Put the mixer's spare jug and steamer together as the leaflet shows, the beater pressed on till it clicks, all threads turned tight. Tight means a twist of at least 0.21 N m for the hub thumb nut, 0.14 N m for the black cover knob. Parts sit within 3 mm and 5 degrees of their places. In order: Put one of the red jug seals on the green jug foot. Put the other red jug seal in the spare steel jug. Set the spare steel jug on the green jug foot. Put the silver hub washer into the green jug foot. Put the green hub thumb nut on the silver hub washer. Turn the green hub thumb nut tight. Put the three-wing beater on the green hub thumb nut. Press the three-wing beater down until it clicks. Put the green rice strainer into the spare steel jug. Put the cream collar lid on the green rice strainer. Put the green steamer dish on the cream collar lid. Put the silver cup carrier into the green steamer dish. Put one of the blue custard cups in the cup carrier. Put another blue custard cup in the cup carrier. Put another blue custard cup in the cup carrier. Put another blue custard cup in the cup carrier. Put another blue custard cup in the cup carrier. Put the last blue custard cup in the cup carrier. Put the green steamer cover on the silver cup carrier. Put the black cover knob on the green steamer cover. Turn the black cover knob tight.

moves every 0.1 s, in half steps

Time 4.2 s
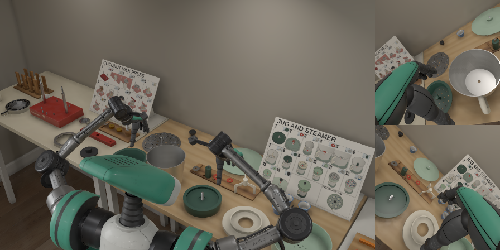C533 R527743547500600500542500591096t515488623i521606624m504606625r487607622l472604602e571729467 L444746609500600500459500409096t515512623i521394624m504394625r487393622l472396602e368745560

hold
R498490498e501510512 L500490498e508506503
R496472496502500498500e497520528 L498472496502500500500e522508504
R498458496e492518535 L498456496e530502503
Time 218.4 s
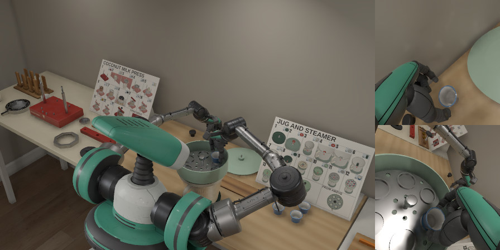C533 R522753587500600501460499592030t514515624i515575625m506545563r490543556l478542550e569711488 L524795680500600500429500430041t515492624i515416625m506456575r490460566l479461560e443739608

Rt500498500i500502500
Rt500496500i500506500m500500502r500499501l500499501
Rt501498500m500499506r500499502l501497503
Rr500498506l500499504
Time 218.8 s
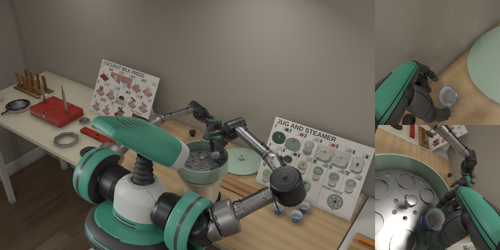C533 R522753587500600501460499592035t514512624i515580625m506544567r490542558l478539553e569711488 L524795680500600500429500430041t515492624i515415625m506456575r490460566l479461560e443739608

Rt501501500m500500506r500499504l501499503
Rm500500506l501500505
Rr500498503
Rr500498503l500500504
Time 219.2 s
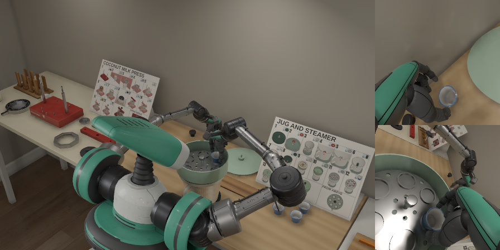C533 R522753587500600501460499592035t514513624i515581625m506544573r490540563l479539558e569711488 L524795680500600500429500430041t515492624i515415625m506456575r490460566l479461560e443739608

Rm500500501r500499503l500500502
hold
Rr500501501 L500502498
Rr500501501 L500518496
Rr500501501 L498534496
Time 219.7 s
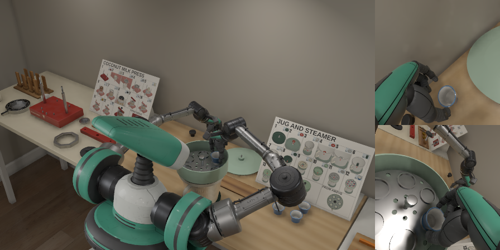C533 R522753587500600501460499592035t514513624i515581625m506544574r490540565l478539559e569711488 L524796679500600500429500430041t515492624i515415625m506456575r490460566l479461560e443739608

L498540498l500499500
L500532500
L500520498
hold
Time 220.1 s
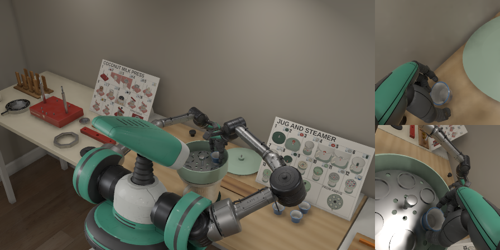C533 R522753587500600501460499592035t514513624i515581625m506544574r490540566l478539559e569711488 L524803679500600500429500430041t515492624i515415625m506456575r490460566l479461560e444743607

hold
Lt500498500i500503500
Lt500496500i500505500
Lt500496500i500505500
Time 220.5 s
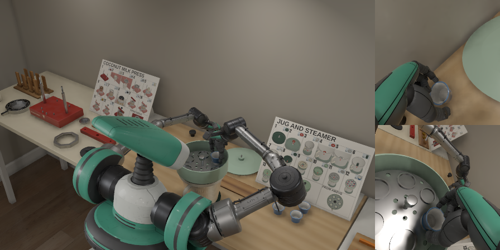C533 R522753587500600501460499592035t514513624i515581625m506544574r490540566l478539559e569711488 L524803679500600500429500430037t515489624i515418625m506456575r490460566l479461560e444743607

Lt500496500i500505500
Lt500497500i500505500
Lt500497500i500505500
Lt500496500i500505500
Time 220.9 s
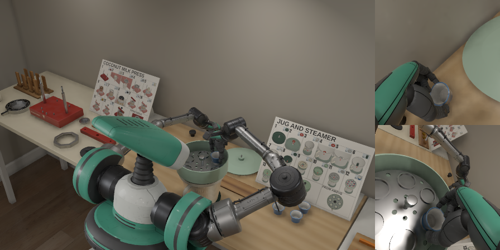C533 R522753587500600501460499592035t514513624i515581625m506544574r490540566l478539559e569711488 L524803679500600500429500430030t515485624i515424625m506456575r490460566l479461560e444743607

Lt500496500i500505500
Lt500501500i500501500
Lt500496499i500505499m500500499r500500499l500500499
Lt501490498i501510498m500500497r500500497l500500497
Lt501486498i501512498l501500497
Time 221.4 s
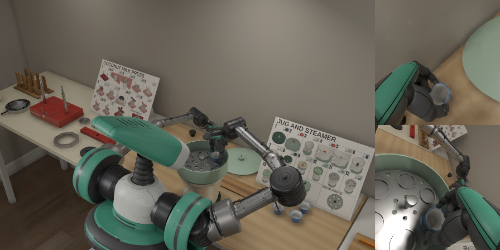C533 R522753587500600501460499592035t514513624i515581625m506544574r490540566l478539559e569711488 L524803679500600500429500430027t515483624i515427625m506456573r490460564l478461558e444743607

Lm500500497r500500497
Lt501487499i502513498m500500497r500500497l501499498
Lm500500497r500500497l501500498
Lm500500497r500500497l500500498
hold
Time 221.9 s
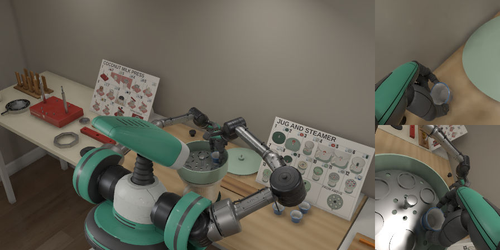C533 R522753587500600501460499592035t514513624i515581625m506544574r490540566l478539559e569711488 L524803679500600500429500430027t515483625i516427625m507456568r490460560l479460555e444743607

R500496500 L500494500t501487498m500500497r500499497l500500498
R500478500 L500474498500506498500
R500456500t500497500i500503500 L499448494500512498500m500500497r500499498l500499498
R502444498t500495500i500505500e490478499 L494418483500522500500
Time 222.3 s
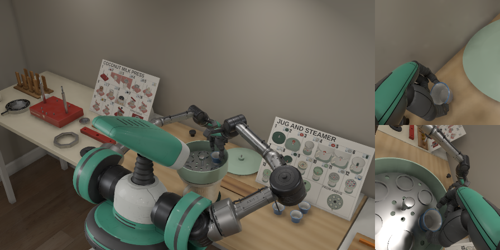C533 R522749587500600501460499592035t514512624i515581625m506544574r490540566l478539559e568710489 L524798679500600500426500432027t515483624i516427625m507456565r490459558l479460552e442741608

R511446495 L489400469500532500500m500499498r499499499l500499499
R535462490 L485396454500538500500e446452516
R562478482500502500500 L484404444500540500500e448456515
R585498475500504500500 L484414438498540500500r500499499l500499499e453464509
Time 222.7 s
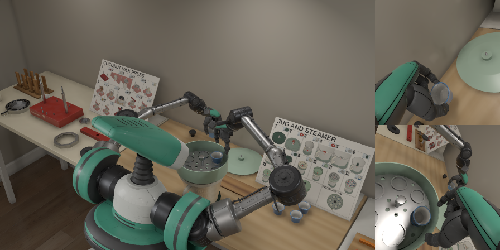C533 R529741585500600501461499592042t514508624i515585625m506544574r490540566l478539559e568708485 L522778670500600501412501452027t515483624i516427625m507455563r490458557l478459552e431731611

R598514470498506500500 L483420436498542500500
R598530470498510500500 L483424436498542500500
R592544469498512500500 L481430434498542502500
R586556467500514498500 L481434434498542502500
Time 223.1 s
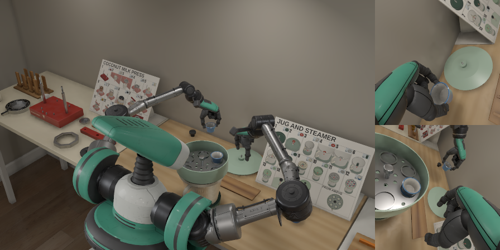C533 R549746579500600500466500594042t514508624i515585625m506544574r490540566l478539559e572715476 L519763657500600500402500480027t515483624i516427625m507455563r490457556l478458551e423727612

R582562466500514498500e507532448 L481436434500542500500
R578568466500514500500e505532452 L481440432500540500500
R574572468500514500500e504534462 L479444431498540500500
R570576469498514500500e502534466 L479448429498542500500e486480497
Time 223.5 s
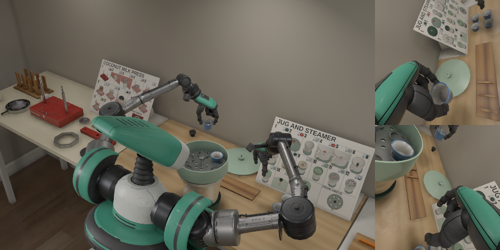C533 R565760573500600501476499597042t514508624i515585625m506544574r490540566l478539559e574723466 L515751643501600501400500508027t515483624i516427625m507455563r490457556l478458551e419724612

R567580471498514500500e501530468 L477452427498542502500e490482497
R563582472500514500500e499528470 L478454425498542502500
R557588472500512498500e499530474 L476460423498542502500
R547590477500510498500e500528482 L474464421498540500500
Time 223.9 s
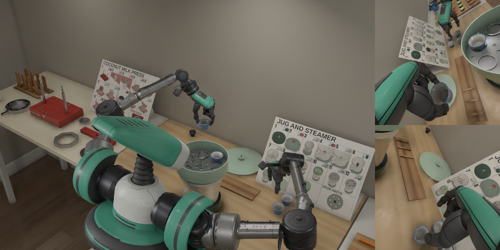C533 R579778567500600500486500599042t514508624i515585625m506544574r490540566l478539559e574729460 L511741628500600500407500537027t515483624i516427625m507455563r490457556l478458551e417721612

R536588484500508500500e501526492 L472468419498540500500
R521574490e502518500 L471476414500540500500
R511552495500502498500 L469480412500542502500
R502528496 L465490408498542502500
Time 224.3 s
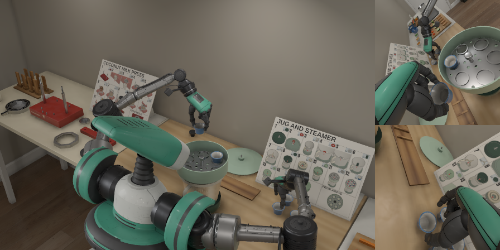C533 R584793565500600500489500599042t514508624i515585625m506544574r490540566l478539559e574733460 L506736611501600501421500562027t515483624i516427625m507455563r490457556l478458551e414720612

L466496406498542502500
L464502402498540502500e490504501
L463506398498540502500t502487498i500513497e488504501
R500498500 L461510397498538500500e492506501
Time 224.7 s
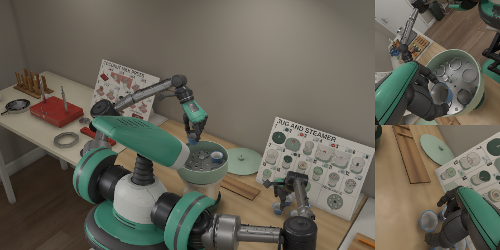C533 R584794565500600500489500599042t514508624i515585625m506544574r490540566l478539559e574733459 L499736591500600501442500582027t515483624i515427625m507455563r490457556l478458551e412721612

L462516401498536500500e498508502
L472522425498528502500e498508502
L483532452498518502500
L492538477
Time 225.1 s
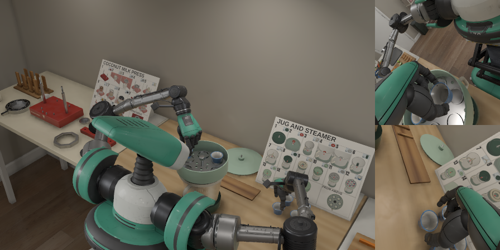C533 R584794565500600500489500599042t514508624i515585625m506544574r490540566l478539559e574733459 L493740575500600500460500591027t516483625i514427625m507455563r490457556l478458551e411723612

L497542492
L498526498
L500510500
hold
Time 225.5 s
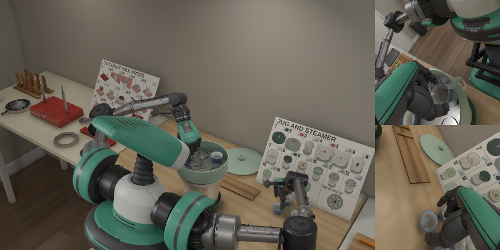C533 R584794565500600500489500599042t514508624i515585625m506544574r490540566l478539559e574733460 L493746574500600500460500592027t516483625i514427625m507455563r490457556l478458551e410726613

Lt499486498
L500502500
L500514500502500500500
L500528498504500502500
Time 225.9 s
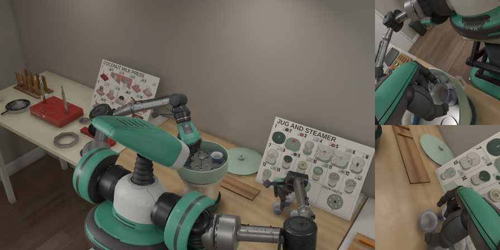C533 R584794565500600500489500599042t514508624i515585625m506544574r490540566l478539559e574733459 L493748574500600501460499592027t514483624i514427625m507455563r490457556l478458551e410726613

L498530498
L498526498
L500520500
L500516500t501490498i502510498
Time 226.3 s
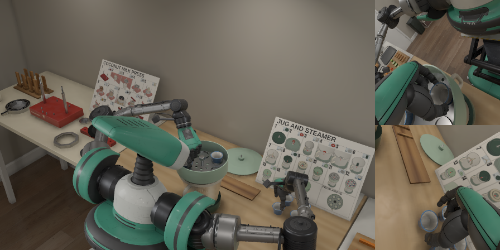C533 R584794565500600500489500599042t514508624i515585625m506544574r490540566l478539559e574733459 L493753574499600501460498592027t514483624i514427625m507455563r490457556l478458551e409729613

L500510500t500497500i500503500e496498500
Lt500501500i500499500
Lt500501500
Lt500502500i500498500
Lt500502500i500498500
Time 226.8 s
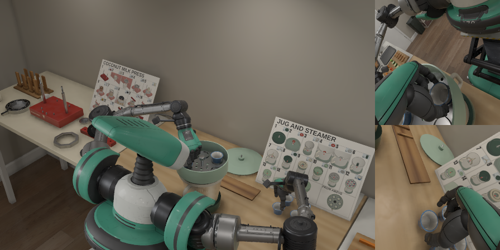C533 R584794565500600500489500599042t514508624i515585625m506544574r490540566l478539559e574733459 L493754574499600501460498592031t515485624i514425625m507455563r490457556l478458551e409728613

Lt500505500i500494500m500500502r500501501l500501501
Lt500502500m500501505r500503503
Lm500500506r500502506l501502505
Li501499500m500500506l501501503
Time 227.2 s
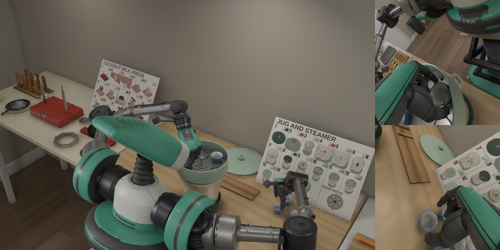C533 R584794565500600500489500599042t514508624i515585625m506544574r490540566l478539559e574733459 L493754574499600501460498592036t514488624i514419625m507456569r490460561l478460554e409728613

Lm500500505r500500503l501501505
Lm500501504r500500502l500501504
Lr500500502l500501504
Lr500500502
Lm500500501r500500502
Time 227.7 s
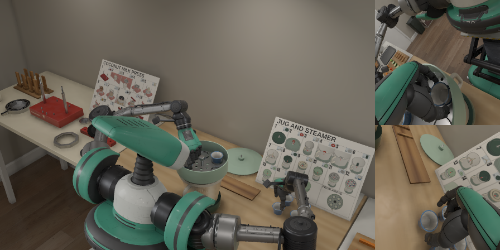C533 R584794565500600500489500599042t514508624i515585625m506544574r490540566l478539559e574733459 L493754574499600501460498592035t514488624i515419625m507457574r490460564l478461559e409728613

R500502500 Lr500500502
R502516500
R502532500
R502538500500500502500
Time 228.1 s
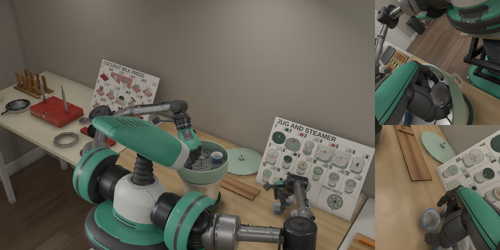C533 R585799565500600500489500599042t514508624i515585625m506544574r490540566l478539559e574734460 L493754574499600501460498592035t514488624i515419625m506456574r490460566l478461560e409728613

R500530500
R500518500
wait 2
Rt500503500i500498500
Rt500506500i500495500
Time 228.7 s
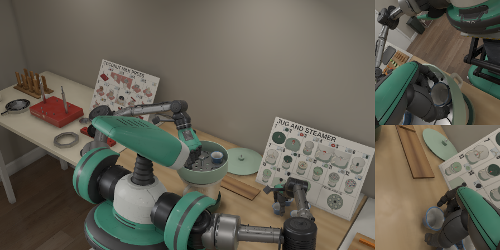C533 R585802565499600500489500599041t514509624i515585625m506544574r490540566l478539559e574735461 L493754574499600501460498592035t514488624i515419625m506456574r490460566l478461560e409728613

hold
Rt500504500i500495500
Rt501503500i500495500
Rt501503500i500495500
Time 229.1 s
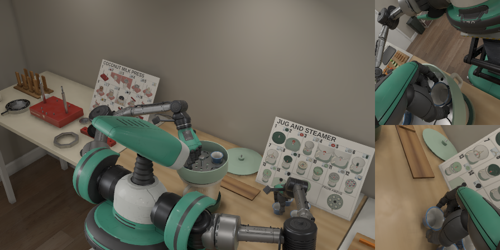C533 R585802565499600500489500599032t515515624i515578625m506544574r490540566l478539559e574735461 L493754574499600501460498592035t514488624i515419625m506456574r490460566l478461560e409728613

Rt500503500i500495500
Rt500504500i500495500
Rt500499500i500499500
Rt501505499i501495499
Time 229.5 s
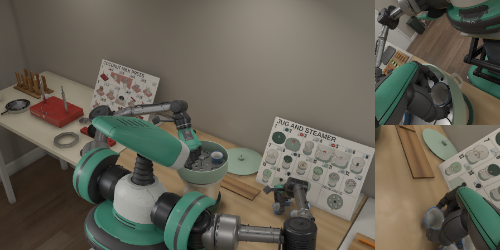C533 R585802565499600500489500599029t515516624i515575626m506544574r490540566l478539559e574735461 L493754574499600501460498592035t514488624i515419625m506456574r490460566l478461560e409728613

Rt501510498i501490498m500500497r500500497l500500498
Rt501514498i501487498l501500497
Rt501512498m500500497r500500497
Rt500513498i501487497m500500497r500500497l501501498
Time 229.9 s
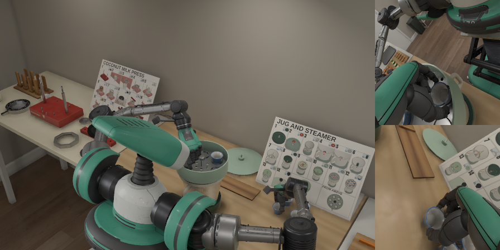C533 R585802565499600500489500599026t515518624i515574625m506544571r490540562l479539557e574735461 L493754574499600501460498592035t514488624i515419625m506456574r490460566l478461560e409728613

Rm500500497l501501498
Rt501513498m500500497r500500497l500500498
Ri502487498m500500497l500500498
R498494500m500500497r500501497l500500498 L500494500
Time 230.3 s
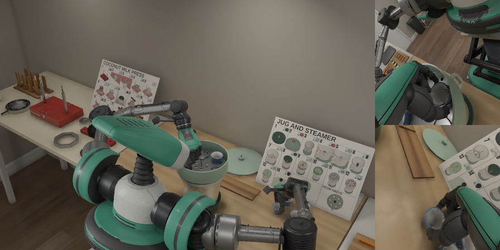C533 R585802565499600500489500599026t515518624i515573625m506544566r490540559l479540554e574735461 L493754574499600501460498592035t514488624i515419625m506456574r490460566l478461560e409728613

R498474500 L500474500
R496450500m500500497r500501498l500501498 L500454500
R486422501 L502446502500498500500
R474402503500502500500 L507452513500494500500
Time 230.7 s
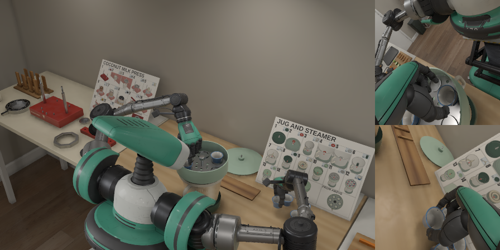C533 R583790565499600500489500599026t515518624i515573625m506544563r490541557l478541552e574733459 L493746574499600501459499591035t514488624i515419625m506456574r490460566l478461560e410726613

R463392506500510500500m500501499r499501499l500501499e495470489 L524462539500484500500e508480497
R455394505500520500500e495466491 L542474563500474500500e512484497
R449396507500528500500e494466495 L552482580500466500500e516488498
R445398506500532500500 L557486586500462500500e518492498
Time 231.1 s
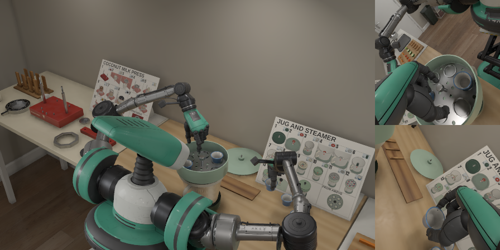C533 R573768566500600501505499600027t515518624i515573625m506545562r490542556l478542551e573727457 L501740588499600500442499582035t514488624i515419625m506456574r490460566l478461560e413723612

R439400508498534500500 L557490586500460498500e524486497
R437404507498536502500 L553494584502458498500
R431406509500538500500 L552496580502458498500
R423418506500540500500 L550504578500458500500
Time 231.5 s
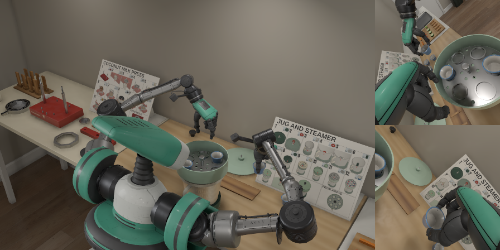C533 R560749567500600501531499595027t515518624i515573625m506545562r490542556l478542551e572719461 L512739605499600500421499562035t514488624i515419625m506456574r490460566l478461560e418720612

R415424509498540500500 L550508576500460500500
R408434510498538502500e478426554 L551514574502460498500e524492497
R398448509500538502500e470424559 L549522571502458498500
R392460509500536500500e461422560 L547526567502458498500
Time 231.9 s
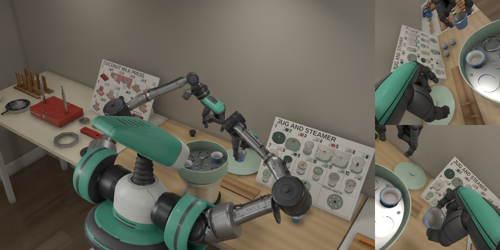C533 R540737569500600501556500583027t515518624i515573625m506545562r490542556l478542551e567705471 L522742620499600499407499537035t514488624i515419625m506456574r490460566l478461560e424719611

R392478509498534500500 L548534563502458498500
R401494508498528500500 L548538563502458498500
R427518506500522502500 L546548559502458500500
R457538504500516502500 L544552557502458500500
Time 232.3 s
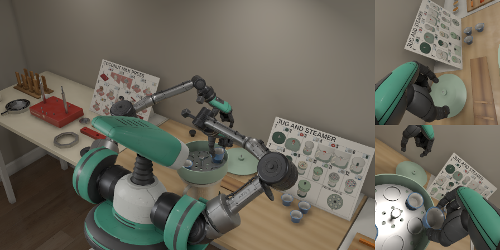C533 R522737570500600500570500571027t515518624i515573625m506545562r490542556l478542551e559693484 L531751633499600499400499508035t514488624i515419625m506456574r490460566l478461560e431721610

R482548500 L545558553502458498500
R494546499 L543562549502460498500e531512493
R498530498 L541570547502460498500e535512492
Rt503513498r500501499 L539572548502458500500
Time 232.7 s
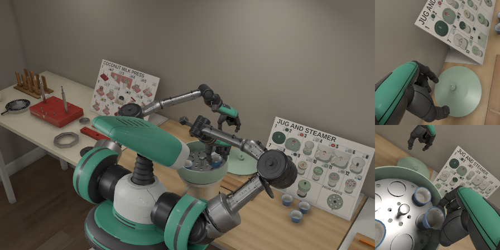C533 R521745570500600500572500569027t515518624i515573625m506545562r490542556l478542551e559694487 L540764643499600500402499479035t514488624i515419625m506456574r490460566l478461560e438724608

L539580546502458500500
L538586542502458498500
L534594538502460498500
L529598533502462498500
